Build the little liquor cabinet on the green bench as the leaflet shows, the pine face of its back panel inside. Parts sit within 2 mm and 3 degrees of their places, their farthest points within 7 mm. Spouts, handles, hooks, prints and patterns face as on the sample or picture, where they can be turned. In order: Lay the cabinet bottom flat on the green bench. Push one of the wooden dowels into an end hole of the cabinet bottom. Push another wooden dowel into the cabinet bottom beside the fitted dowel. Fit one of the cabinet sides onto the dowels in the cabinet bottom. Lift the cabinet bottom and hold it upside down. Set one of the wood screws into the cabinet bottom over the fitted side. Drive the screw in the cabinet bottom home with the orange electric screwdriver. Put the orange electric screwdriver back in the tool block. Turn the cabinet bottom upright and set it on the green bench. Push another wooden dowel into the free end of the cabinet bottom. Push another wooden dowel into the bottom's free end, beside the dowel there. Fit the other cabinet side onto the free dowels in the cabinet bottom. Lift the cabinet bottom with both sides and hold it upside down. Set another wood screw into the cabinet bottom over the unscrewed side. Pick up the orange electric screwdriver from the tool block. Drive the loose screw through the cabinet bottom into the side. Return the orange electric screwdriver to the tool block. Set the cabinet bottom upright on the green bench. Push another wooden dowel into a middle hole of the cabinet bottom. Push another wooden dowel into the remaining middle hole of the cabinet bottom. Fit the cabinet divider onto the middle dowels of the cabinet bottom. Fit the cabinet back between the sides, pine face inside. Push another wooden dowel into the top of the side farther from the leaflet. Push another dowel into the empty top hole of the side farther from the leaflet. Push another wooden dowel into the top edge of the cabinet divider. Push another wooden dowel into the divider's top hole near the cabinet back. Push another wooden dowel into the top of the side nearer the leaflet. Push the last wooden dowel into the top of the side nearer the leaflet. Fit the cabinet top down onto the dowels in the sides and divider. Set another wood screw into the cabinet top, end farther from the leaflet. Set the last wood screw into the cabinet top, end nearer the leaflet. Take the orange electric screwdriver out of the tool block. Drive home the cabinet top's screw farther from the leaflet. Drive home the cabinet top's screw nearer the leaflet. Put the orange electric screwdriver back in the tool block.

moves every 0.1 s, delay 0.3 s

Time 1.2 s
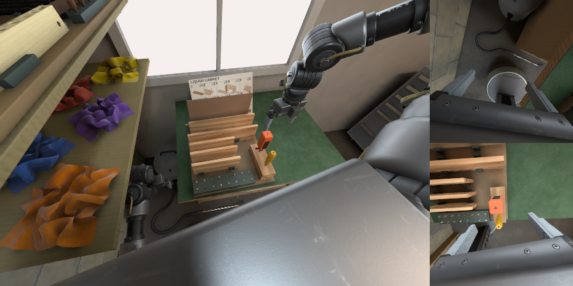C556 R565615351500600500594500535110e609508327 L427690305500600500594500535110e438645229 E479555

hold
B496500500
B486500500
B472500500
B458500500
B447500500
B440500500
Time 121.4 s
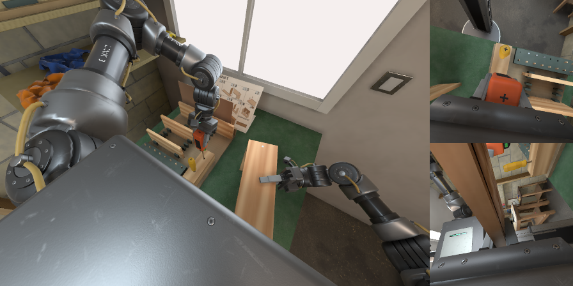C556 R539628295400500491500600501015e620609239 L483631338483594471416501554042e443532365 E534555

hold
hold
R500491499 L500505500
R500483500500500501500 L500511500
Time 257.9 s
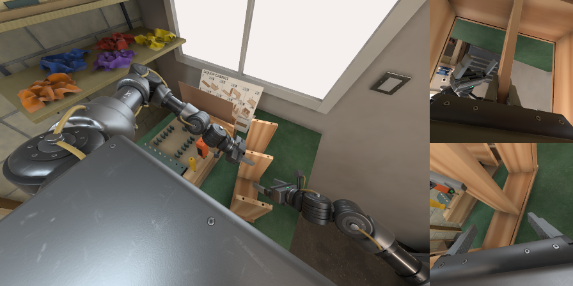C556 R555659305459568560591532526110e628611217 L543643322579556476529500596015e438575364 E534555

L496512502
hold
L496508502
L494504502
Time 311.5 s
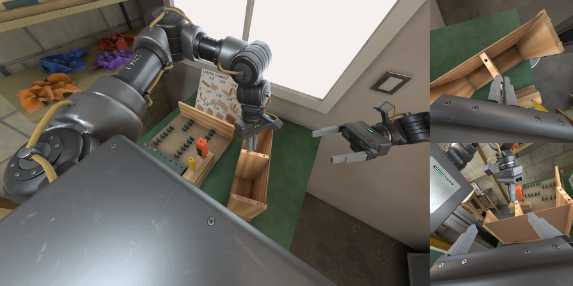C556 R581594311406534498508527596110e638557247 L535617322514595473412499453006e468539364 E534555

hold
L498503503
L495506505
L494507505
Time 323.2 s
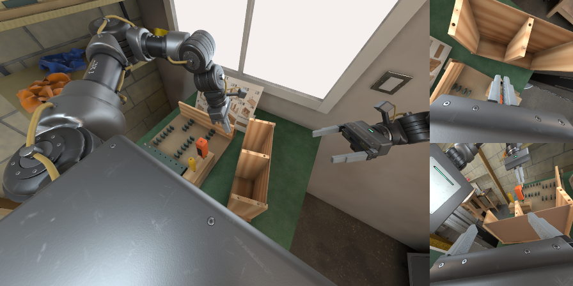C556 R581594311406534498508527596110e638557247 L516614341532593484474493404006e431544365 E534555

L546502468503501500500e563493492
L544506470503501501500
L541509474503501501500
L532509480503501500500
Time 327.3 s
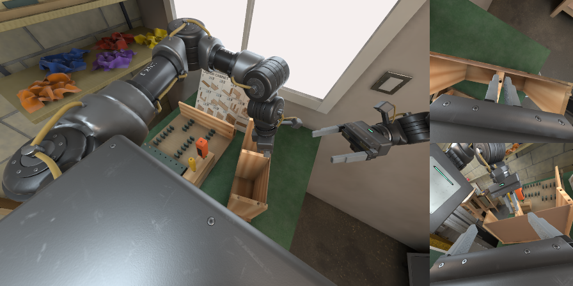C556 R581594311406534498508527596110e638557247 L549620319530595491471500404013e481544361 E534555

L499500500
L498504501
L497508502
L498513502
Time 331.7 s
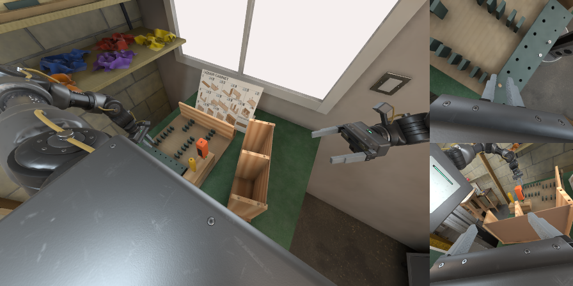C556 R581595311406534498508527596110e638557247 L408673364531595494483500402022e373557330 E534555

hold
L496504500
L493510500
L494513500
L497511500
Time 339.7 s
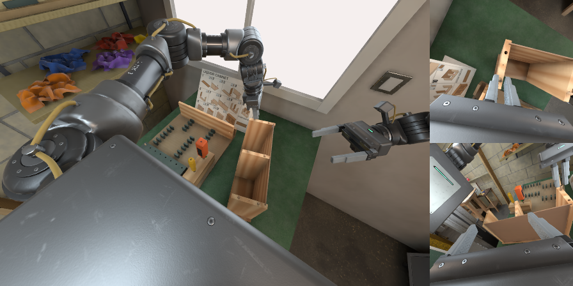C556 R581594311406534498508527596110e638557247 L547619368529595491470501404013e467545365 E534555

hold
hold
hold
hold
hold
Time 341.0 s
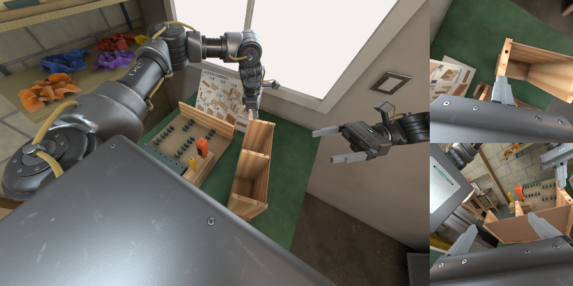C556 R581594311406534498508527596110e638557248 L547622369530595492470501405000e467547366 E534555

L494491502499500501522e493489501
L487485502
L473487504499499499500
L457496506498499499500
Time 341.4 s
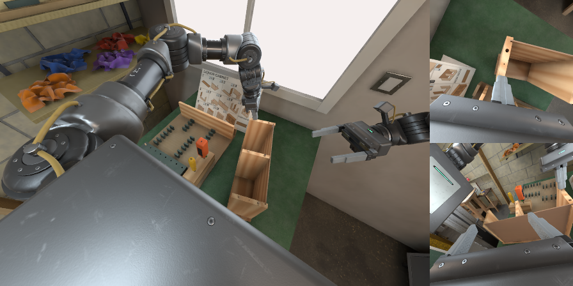C556 R581594311406534498508527596110e638557247 L547623369529595491470500405000e467548366 E534555

L448504510497499499500
L444509513497499499500
L445512514497498499500
L446513513497498499500
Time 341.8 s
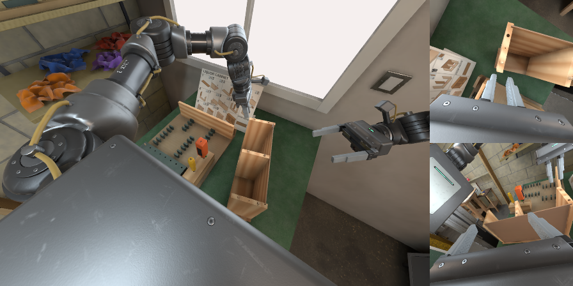C556 R581593311406534498508527596110e638557248 L534619371531595490471499404022e456545367 E534555

L445513511498498499500e450506492
L444514509499499499500e451504490
L445515507499499499500
L443517507499498499500
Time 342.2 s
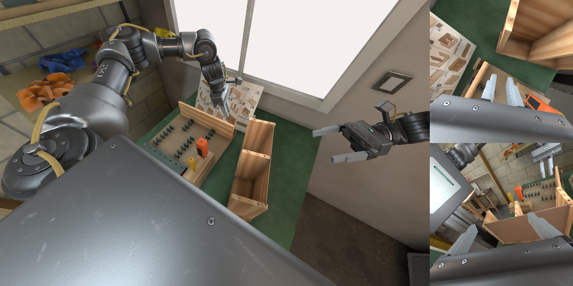C556 R581593311406534498508527596110e638557247 L512624376533594487474495404022e434549366 E534555

L444516506
L444516504499498500500
L445516502
L445517501500498500500
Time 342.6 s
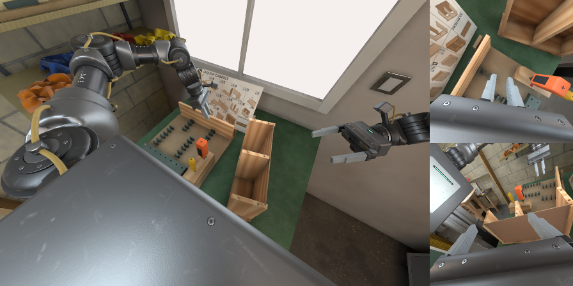C556 R581594311406534498508527596110e638557247 L489631380534593486476495403022e415552361 E534555

L445518499
L444519497501499500500
L446519496501499500500
L445519495501498501500
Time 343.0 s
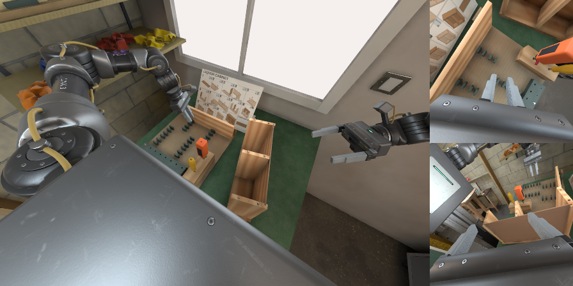C556 R581594311406534498508527596110e638557247 L466638381535593487478494403022e398555353 E534555

L446520494
L446521492501499501500
L447522491501499501500
L448524490502499501500
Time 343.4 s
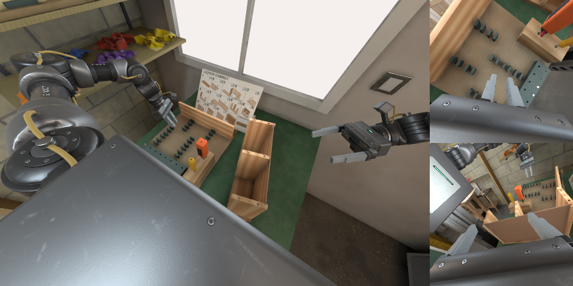C556 R581594311406534498508527596110e638557247 L443646379535593488480495402022e385556343 E534555

L449527489502499502500
L451529488502499502500
L453531489502499502500
L458532490502499502500
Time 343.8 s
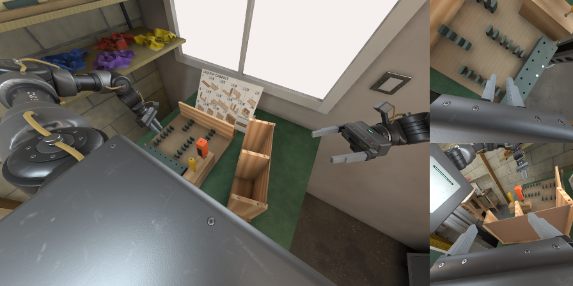C556 R581594311406534498508527596110e638557247 L421655375534594491481497402022e377556335 E534555

L466530491502499502500
L477523493502500502500
L487514496
hold
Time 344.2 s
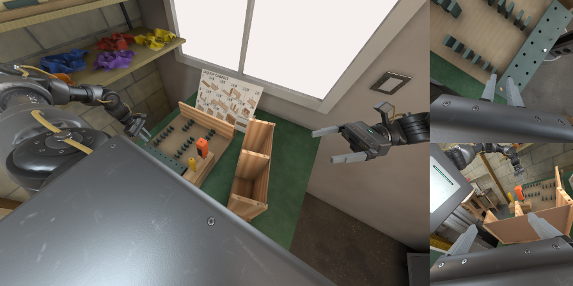C556 R581594311406534498508527596110e638557247 L403668371532595493482499402022e374557331 E534555

L500501500
hold
hold
L498507500
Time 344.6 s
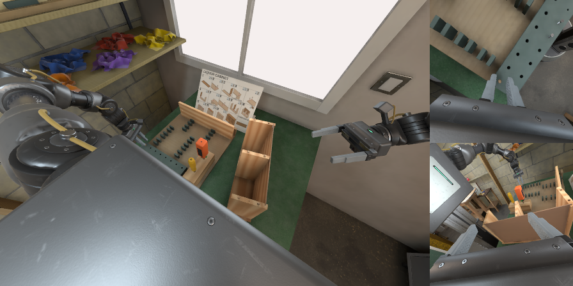C556 R581594311406534498508527596110e638557247 L398674369531595494482500402022e374558331 E534555

L496513500
L496515500
L498512500
L499507500
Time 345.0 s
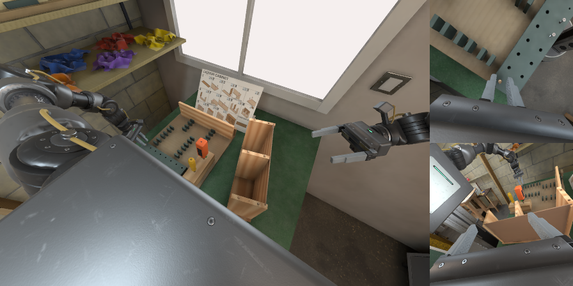C556 R581594311406534498508527596110e638557247 L397675369530595494482500402022e374559332 E534555

hold
hold
L500500500500500500478
L500500500
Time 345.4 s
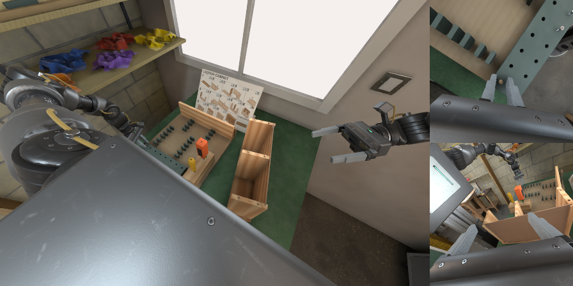C556 R581594311406534498508527596110e638557247 L397680369530595494482500402022e377562333 E534555

hold
hold
L500499500
L500493500
L500485500
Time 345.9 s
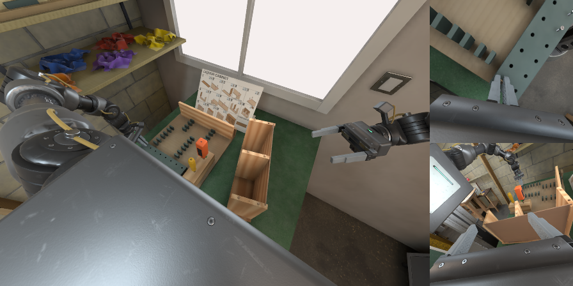C556 R581594311406534498508527596110e638557247 L397680369530595494482500402007e377562334 E534555

L500479500
L502476500
L511470502499500500500
L522466506498500499500
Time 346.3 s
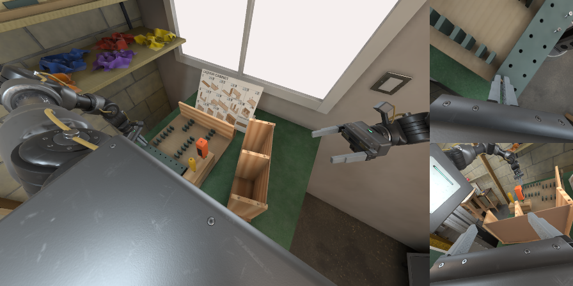C556 R581594311406534498508527596110e638557247 L396677369530595494482500402006e375560332 E534555

L532464510498501498500
L540465512498501498500
L545467513498501498500
L548470512498501498500
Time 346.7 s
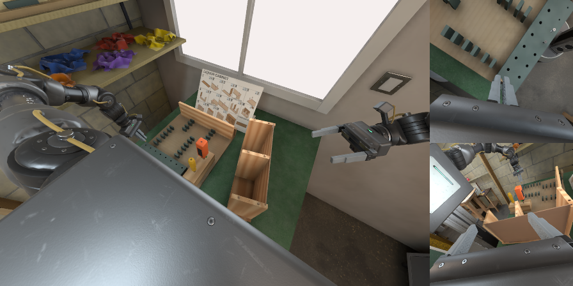C556 R581594311406534498508527596110e638557247 L401665371531595494482499402006e372556329 E534555

L549473512498501498500
L551475511
L551478510498501499500e520499522
L553478510e523496524
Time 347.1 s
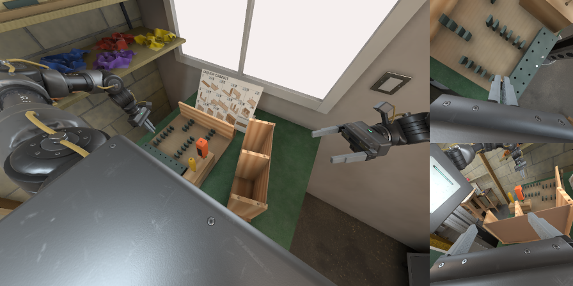C556 R581594311406534498508527596110e638557247 L418651376533594491481497402006e374555332 E534555

L553479509499501499500
L552481506499501499500
L554482505499502499500
L555483504
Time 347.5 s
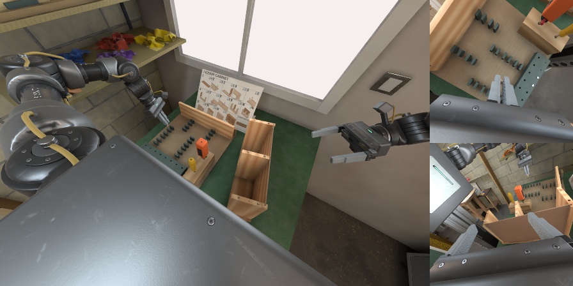C556 R581594311406534498508527596110e638557247 L439642380534593489480496402006e382555340 E534555

L554484502
L554484501499501499500
L554484500e536493520
L554484499500502500500
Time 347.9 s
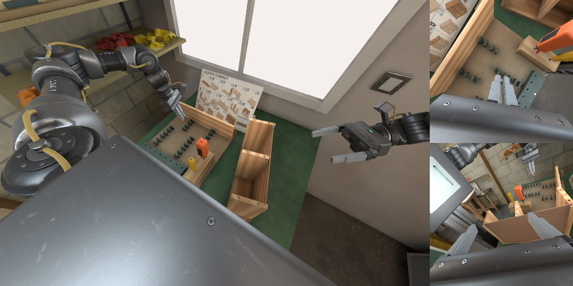C556 R581594311406534498508527596110e638557247 L461634382535593487478495403006e394554350 E534555

L555485497
L554486495
L554487493500501500500
L554487492
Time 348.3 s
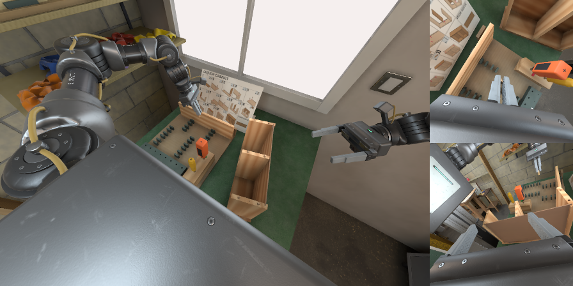C556 R581594311406534498508527596110e638557247 L483628382535593486476494403006e409552359 E534555

L554487490501501501500e547492510
L553488489502502501500e548491507
L554489487e548491505
L555490485501501500500
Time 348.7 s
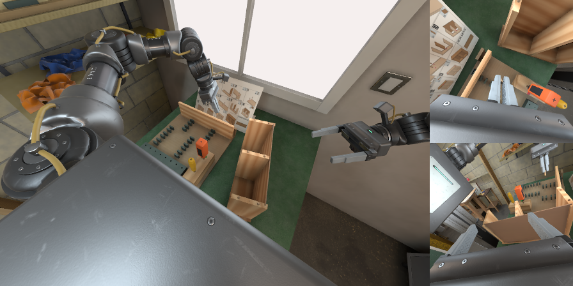C556 R581594311406534498508527596110e638557247 L506622380534593485475494403006e427550365 E534555

L554492484502501501500
L553494483
L553496483502501501500
L553498483502501501500
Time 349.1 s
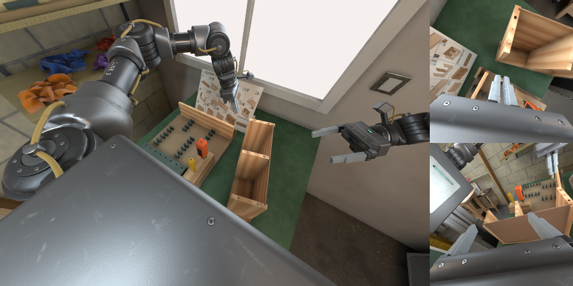C556 R581594311406534498508527596110e638557247 L528618375533593486473495404006e447547367 E534555

L550501484503501501500
L545503486503501501500
L535504489
L524504493
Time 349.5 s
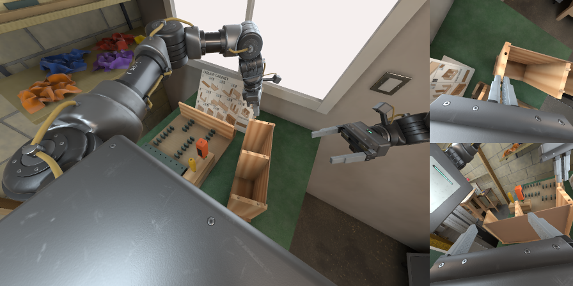C556 R581595311406534498508527596110e638557247 L550616368531594488472497404006e469546365 E534555

L511502497501500500500
L503501499
hold
hold
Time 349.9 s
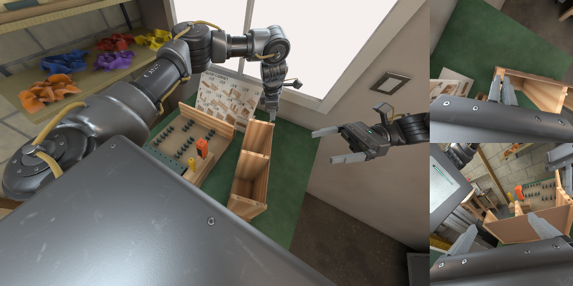C556 R581595311406534498508527596110e638557247 L565618363529595490471499404006e485546360 E534555

L500499500
L498500500e497498501
L493502501e492497503
L491504501e492501503
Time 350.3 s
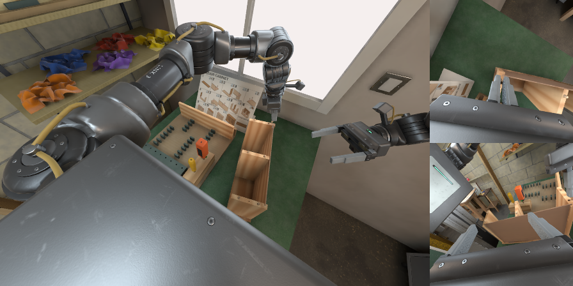C556 R581595311406534498508527596110e638557247 L566618363529595491471500404006e486546359 E534555

L492505501e493503503
L496506500
L499506500
L500507500
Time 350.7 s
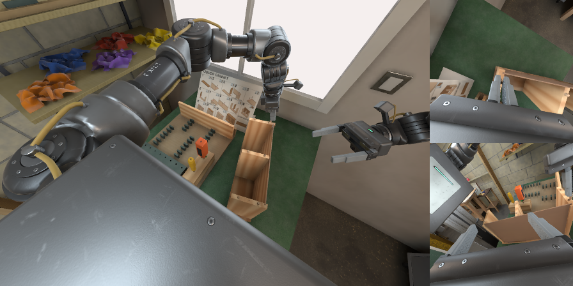C556 R581594311406534498508527596110e638557247 L564618363529595491471500404006e484544360 E534555

L500507500
L499506500
hold
L499503500
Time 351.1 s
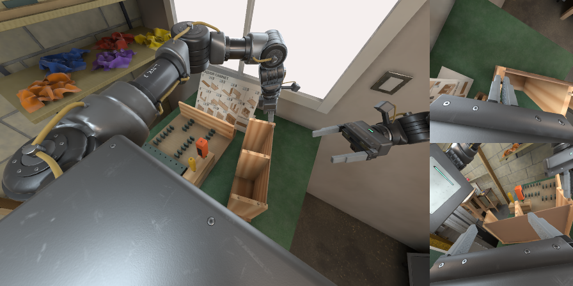C556 R581594311406534498508527596110e638557247 L563621364529595491471500404006e483546360 E534555

hold
hold
hold
L500500500500500500510
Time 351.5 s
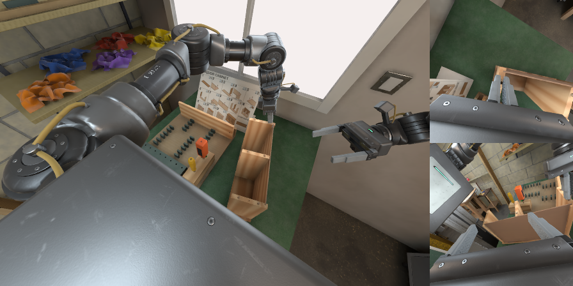C556 R581594311406534498508527596110e638557247 L563622364529595491471500404006e483547361 E534555

L500500500500500500507
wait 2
L500499499
L500496499
L500493500
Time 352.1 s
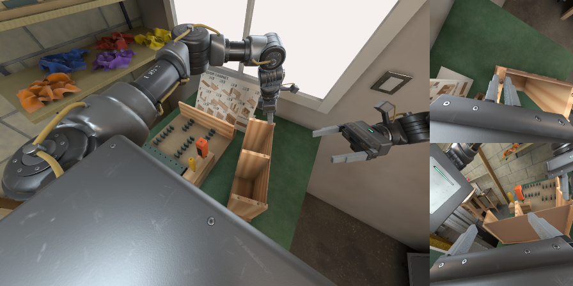C556 R581594311406534498508527596110e638557247 L563622364529595491471500404013e483547360 E534555

L500491500
L499493500
L499496500
hold
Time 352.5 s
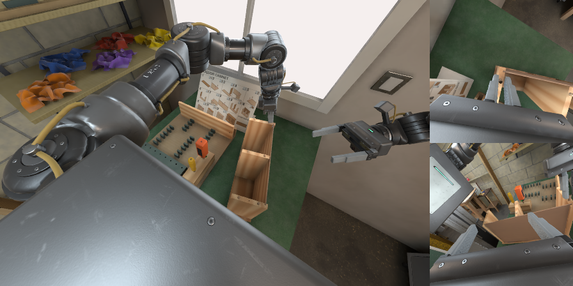C556 R581594311406534498508527596110e638557247 L563620364529595491471500404013e483546360 E534555

hold
L500500500500500500487
hold
hold
hold
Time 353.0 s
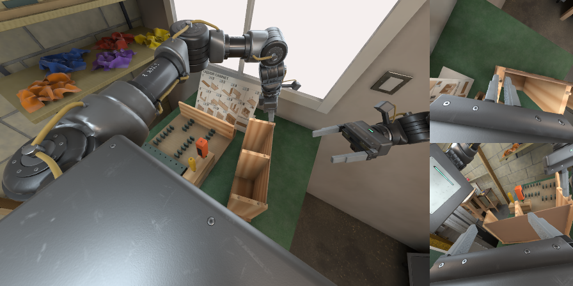C556 R581594311406534498508527596110e638557247 L563619364530595491471500404013e483545360 E534555

L500501500
L499505500
L498509501
L498514501
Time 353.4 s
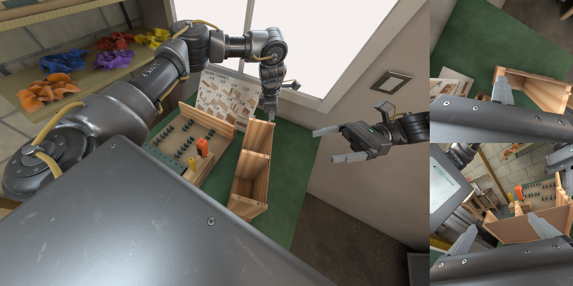C556 R581594311406534498508527596110e638557247 L563619364530595491471500404000e483545360 E534555

L499518502
L500520502
L500518502
L500507502
